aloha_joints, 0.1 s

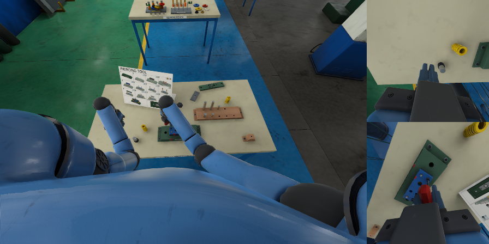R joints -45 30 74 0 -104 -102, 453 159 150, 0 0 -100, 54 84 0, 21. L joints 40 11 102 0 -112 -41, 395 479 145, 0 0 -100, -2 -100 0, 5. Torso joints 828. Base. Camera 94 11 875, 46 8 -88, 16 -99 0
[0.696, 0.184, 1.775, -0.002, -1.960, -0.713, 0.05, -0.787, 0.518, 1.289, 0.003, -1.809, -1.783, 0.23, 0.828, 0.000, 0.000, 0.000]

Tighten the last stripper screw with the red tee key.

[0.696, 0.184, 1.775, -0.002, -1.960, -0.713, 0.08, -0.788, 0.522, 1.282, 0.002, -1.808, -2.270, 0.09, 0.828, 0.000, 0.000, 0.000]
